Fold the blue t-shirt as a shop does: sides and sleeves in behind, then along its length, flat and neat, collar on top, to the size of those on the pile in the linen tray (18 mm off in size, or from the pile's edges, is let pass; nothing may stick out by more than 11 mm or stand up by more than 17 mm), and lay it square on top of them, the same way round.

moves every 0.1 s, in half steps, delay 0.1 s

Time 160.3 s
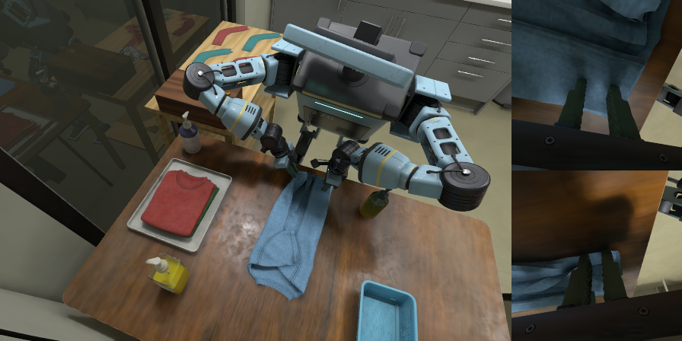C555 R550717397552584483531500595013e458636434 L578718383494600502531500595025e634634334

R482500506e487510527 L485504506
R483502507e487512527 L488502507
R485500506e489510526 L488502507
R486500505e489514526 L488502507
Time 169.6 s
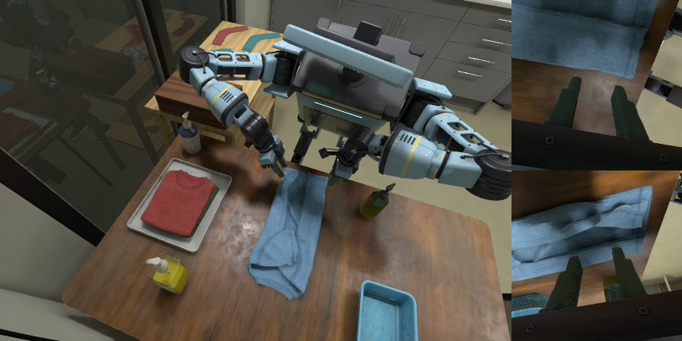C555 R535694384552583483532500595036e454630449 L578697378490599504532500595036e647622336

R518488487499500488500e503502490
R521484482498500487500e506496485
R525480477498502484500e505494486
R528476474497502482500e503494488
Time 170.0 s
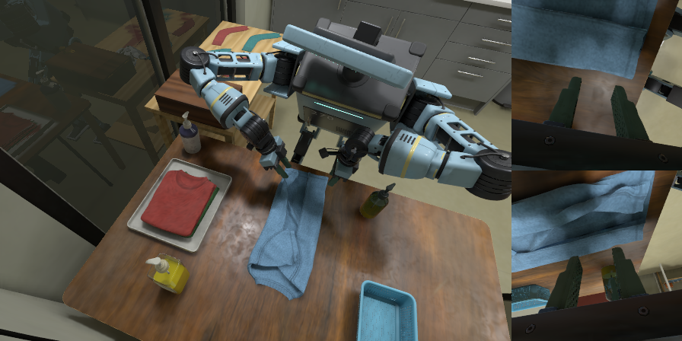C555 R538691381559579482532498595036e454630447 L578697378490599504532500595036e647622336

R529470469495504479500e505496486
R529466461495506476500e505500484
R531462455494508475500e507498480
R531460447491510474500e509492478
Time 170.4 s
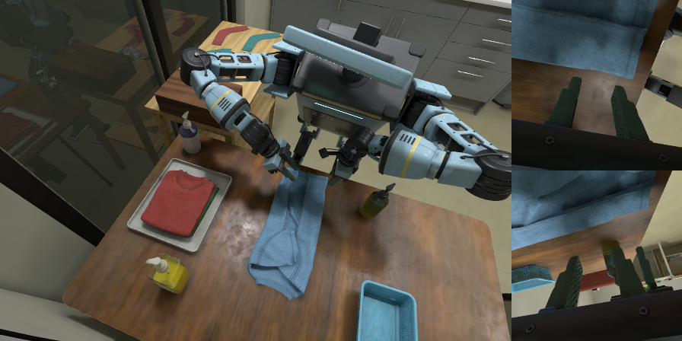C555 R545685374570568478534496594036e456629443 L578696378490599504532500595036e647622336

R526458441491514474500e511494477
R523454433491516474500e511498474
R519452429489520476500e513498473
R512452422489524476500e516496471
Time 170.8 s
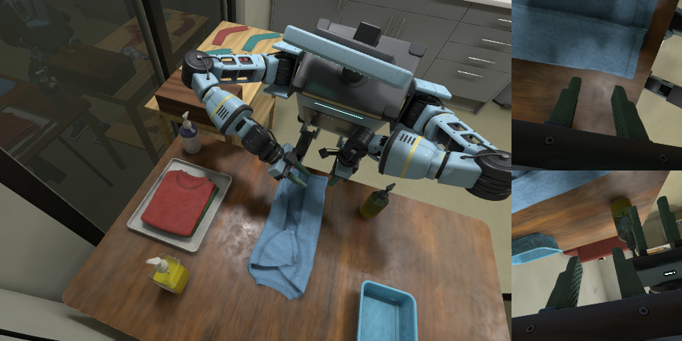C555 R551675361579552467542494591036e458628437 L578696378490599504532500595036e647622336

R505452416491526477500e517494470
R497454412490530480500e517498470
R488458407490534480500e519498469
R481466407493536483500
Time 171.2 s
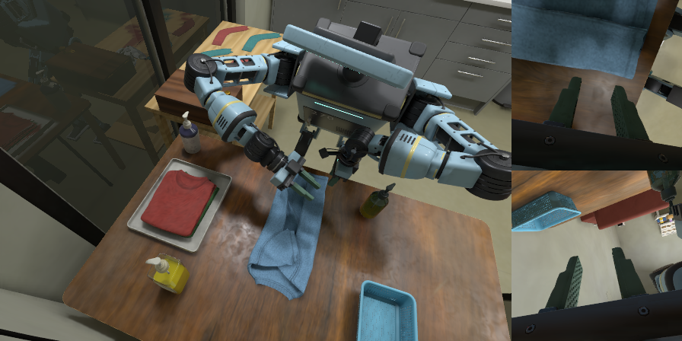C555 R552664343578535448558493581036e462627431 L578697378490599504532500595036e646622336

R474474407494540489500
R465480409498542491500
R459488414502542493500e523496471
R455498419505544496500e523506468
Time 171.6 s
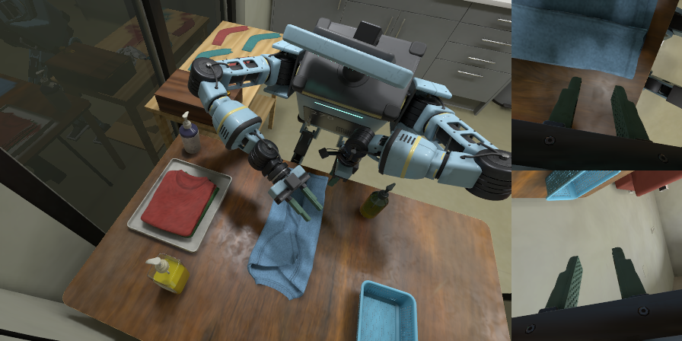C555 R547658322562526426578489561036e467625423 L578697378490599504532500595036e646622336

R448510424510546500500e525506467
R450518435514542502500e528500467
R452526449518540504500e527500470
R456536461524538505500e529498471
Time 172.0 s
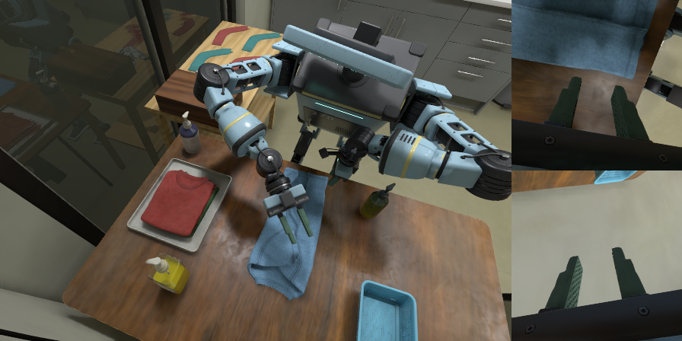C555 R536660306536531412593485533036e472626417 L578696378490599504532500595036e646622336

R461542474528534507500e532498469
R468546487532530509500e528500474
R473550497535528507500e531500472
R479552508538524507500e531498475
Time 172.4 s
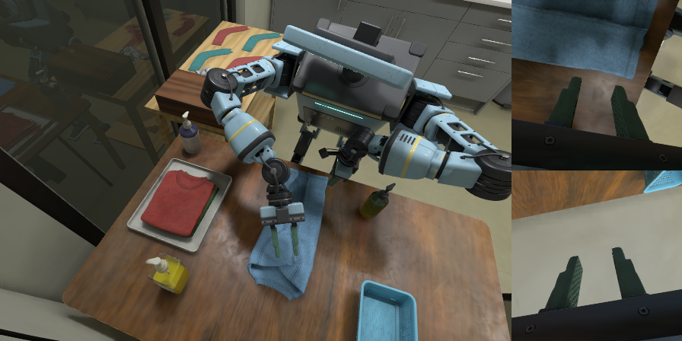C555 R527669300511550414599487504036e479626410 L578697378490599504532500595036e646622336

R481554519539520506500e529496479
R475554526540518503500
R465554533541518502500
R461552539542518499500e511502492
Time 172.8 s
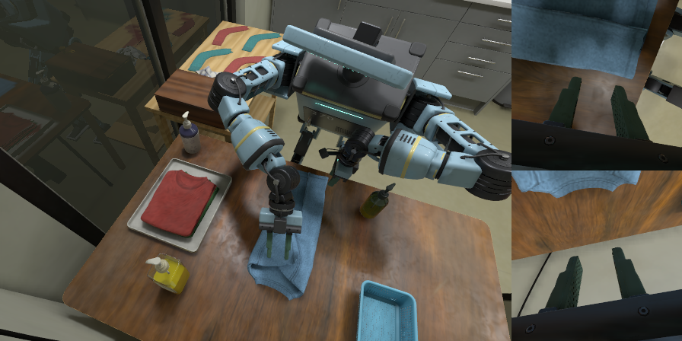C555 R522681303495573432599492485036e485625406 L578697378490599504532500595036e646622336

R463546540539516496500e510500493
R468538541535514494500e508498494
R477532542532512493500e505500496
R484524539531508492500e505502496
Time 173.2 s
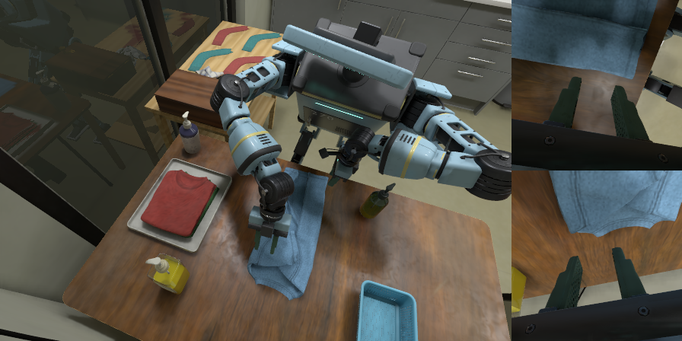C555 R514691312491590458596496471036e486626404 L578697378490599504532500595036e647622336

R490520537528506491500e506500495
R493516535527506493500e508502494
R497510532524506492500e506502495
R500508527520504490500e506500495
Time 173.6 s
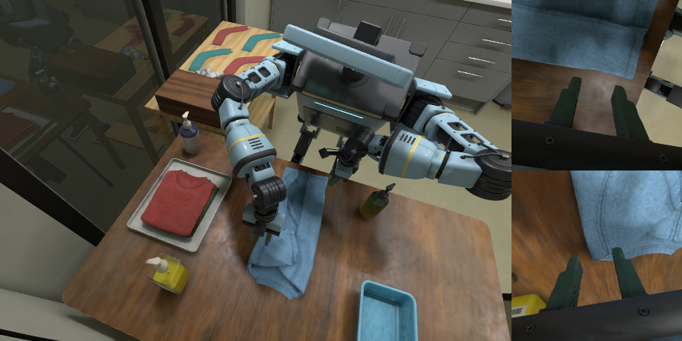C555 R512695321495598479594498465036e488626403 L578697378490599504532500595036e646622336

R501504522517502490500e506500495
R503502520514502492500e505498496
R503500518512502493500e503500498
R502500513508500494500e500502497
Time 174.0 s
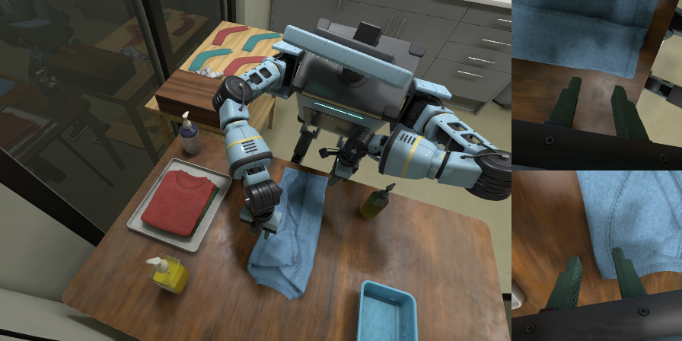C555 R512697326501600492593496463036e489626403 L578696378490599504532500595036e647622336

R502502509506500495500e502500499
R501500504e503498498
R501500502502500499500e502502496
hold
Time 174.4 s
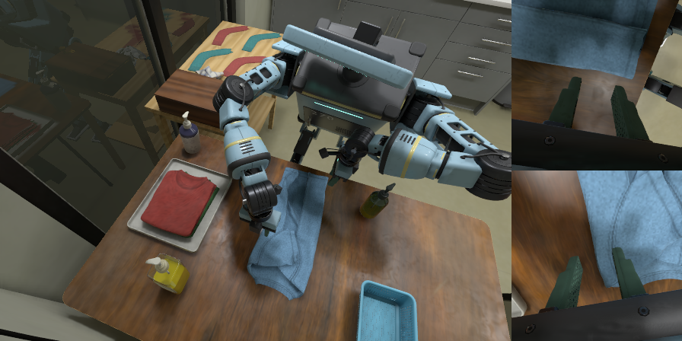C555 R513697328505600498592495462036e489626402 L578697378490599504532500595036e647622336

hold
hold
hold
B505501500
B517503500
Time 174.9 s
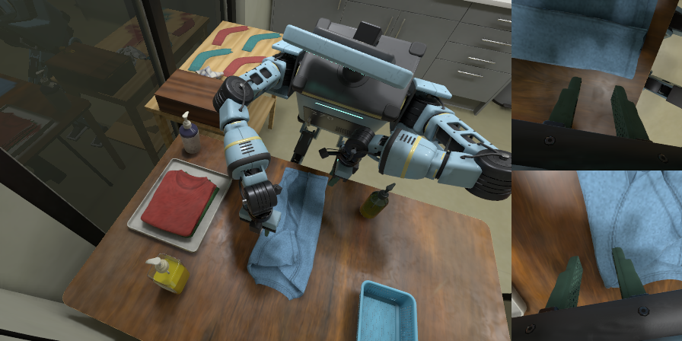C555 R513696328505600498592495462036e489626402 L578696378490599504532500595036e647622336

B529504500
B532505500
B523504500
hold
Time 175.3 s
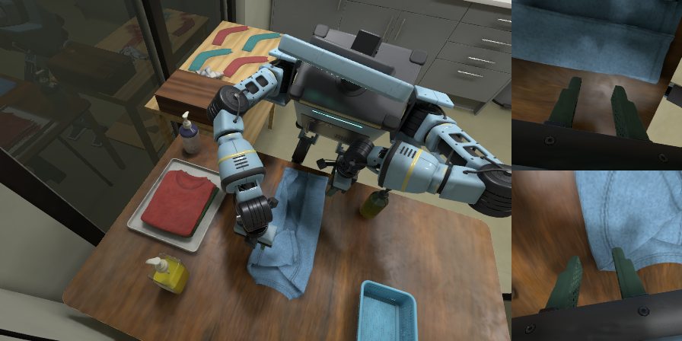C555 R509697316505600498592495462036e486626392 L574697365490599504532499595036e643622326

hold
hold
hold
hold
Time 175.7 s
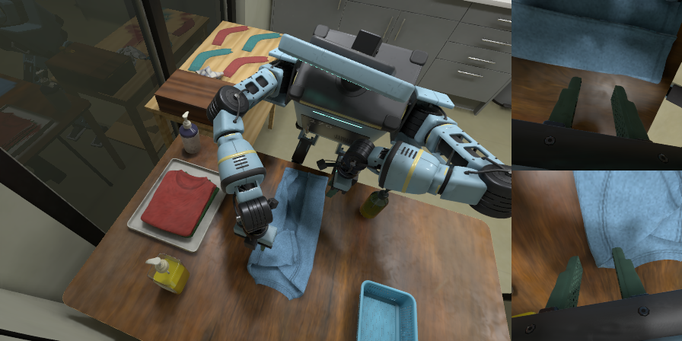C555 R509696316505600498592495462036e485626390 L575696366490599504532500595036e643622324

hold
hold
L500500493500506500500
L500498483500512500500
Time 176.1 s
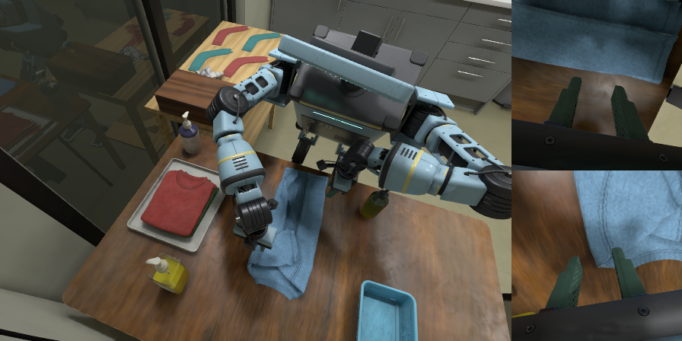C555 R509697316505600498592495462036e485626390 L574696366490599504532500595036e643622324

L499498478498514501500
L498498477497516500500
L498498474497518500500
L497498470497518500500
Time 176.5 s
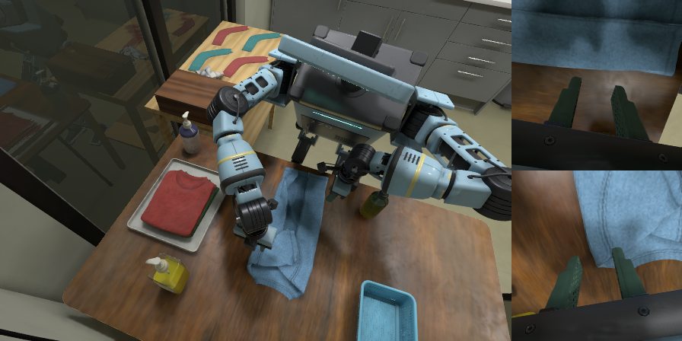C555 R509697316505600498592495462036e485626390 L574696361491599504543501590036e645623324

L496498468498520501500
L496498468498522501500
L494498465497524500500
L493498463497524500500
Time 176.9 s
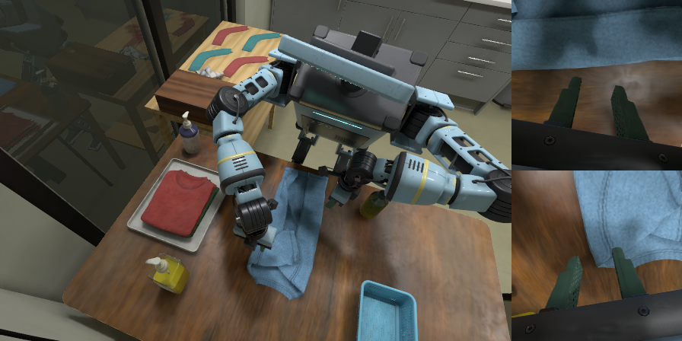C555 R509697316505600498592495462036e485626390 L573696354491599504557502582036e648625323

L493498460497526500500e503502500
L492498459497526500500e503498500
L489498456497526500500
L489500456497528500500
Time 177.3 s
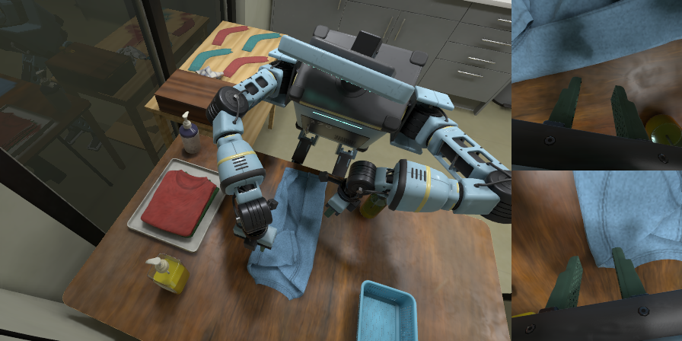C555 R509697316505600498592495462036e485626390 L572695344492600504572503569036e649626323

L487500455496530501500
L484500455497530502500
R499502498 L483498453497530500500
R499506496 L483498453497530500500
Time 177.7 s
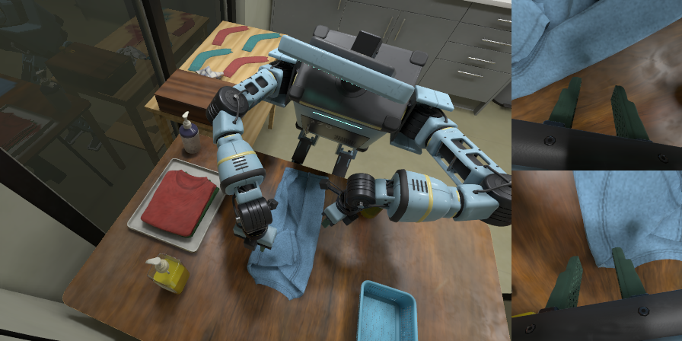C555 R509697316505600498592495462036e485626390 L569695334493600504586504551036e648629322

R498508494 L483500453496530501500e484500499
R498508494 L481500451496530501500
R497510492 L479500451496530501500
R497512492 L477504452497528500500
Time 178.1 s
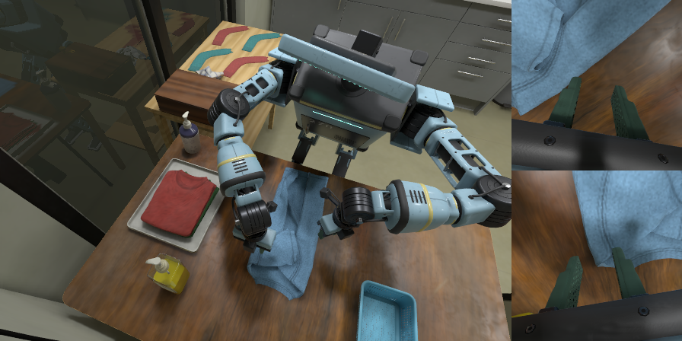C555 R509698315505600498592495462036e486627390 L564695324494600504595505530036e645630322

R497510492 L477506452497528500500
R497510492 L477508452496528501500
R496512491 L475512453497528502500
R496512491 L475514453498528501500e467508499
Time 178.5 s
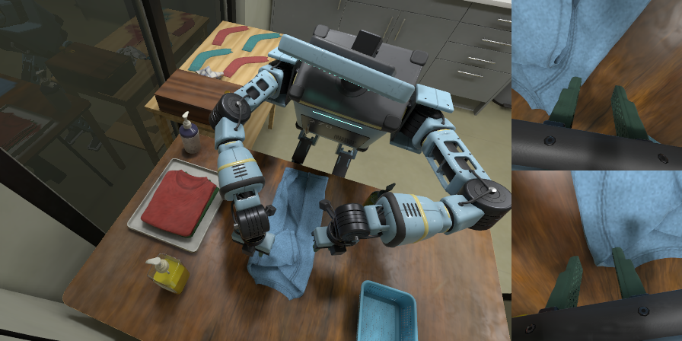C555 R508701313505600498592495462036e487629388 L559697313494600503600505508036e639633321

R496514491 L477518455497526500500e467510502
R496514491 L477518455496524501500
R497512492 L476518458496524501500
R496510491 L477518459496522501500
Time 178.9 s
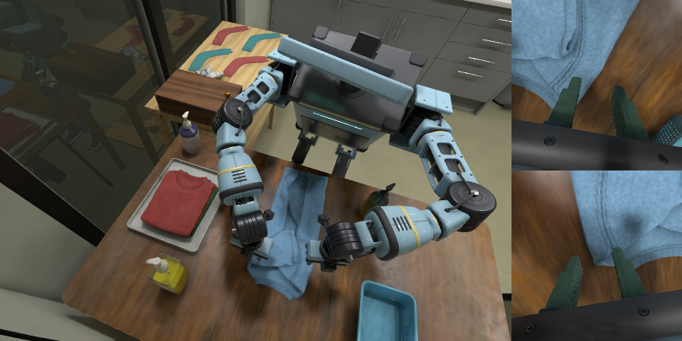C555 R507704311505600498592494462036e488633387 L554700303495600503599505488036e632636322

R496512491 L479520461497520500500
R497512492 L480518463498520501500
R498510494 L481516467498518501500
R498506494 L482516469497516500500
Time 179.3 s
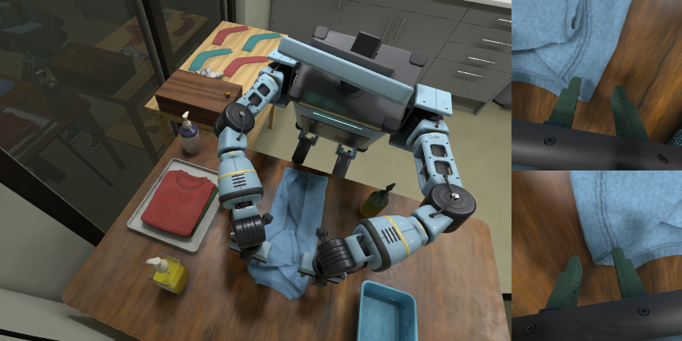C555 R506706309505600498592494462036e490636385 L549705295495600503596506472036e624641323

R498506494 L483516473497516500500
R496506495 L485512476498514501500
L491506484e482502506
Le492494503
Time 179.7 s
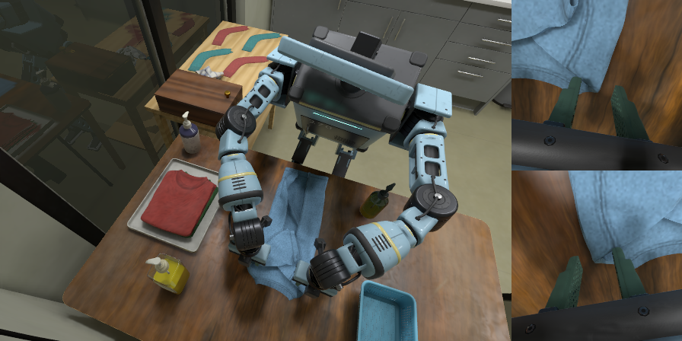C555 R506708308505600498592494462036e491637385 L546707289495600502592505462036e616644324

R500500500
hold
hold
hold
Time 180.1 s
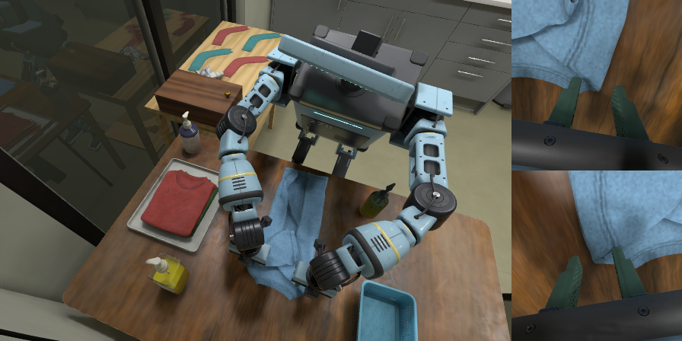C555 R506708308505600498592494462036e491637385 L546708289495600502592505462036e615644325

R497504500 L503504500499500498500
R494508502501500502500 L506510498
R494514502 L508514497
R494516502501500502500 L508516497499500498500
R495518504 L506518498
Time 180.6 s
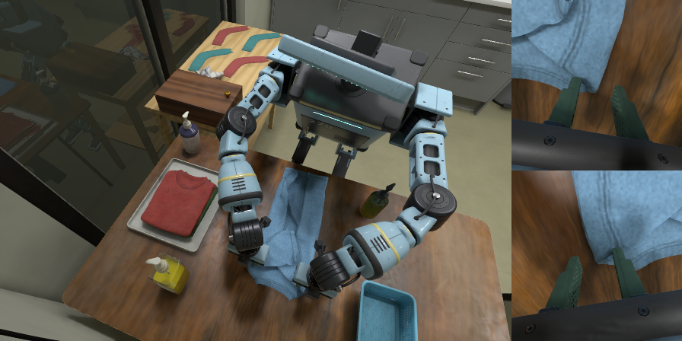C555 R505709308504600498592495462036e491638384 L547709289496600502592505462036e616645325

R497518502 L503518500
R498518501 L500518500
R499516498500500503500 L500520500
R500516500 L500518500
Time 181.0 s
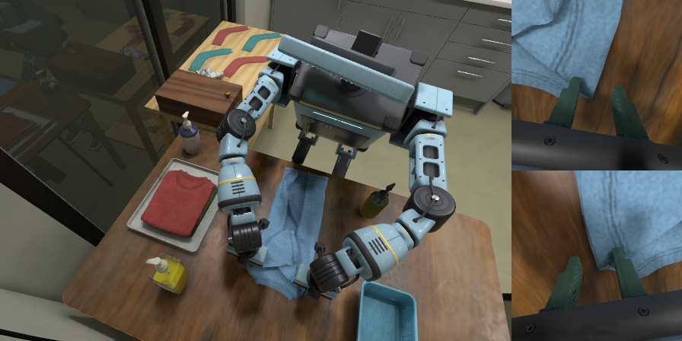C555 R504713309504600499592496462036e491641384 L548713288496600501592504462036e616647325

R500514500500500500500e504500499 L500512500
L500506500
hold
hold
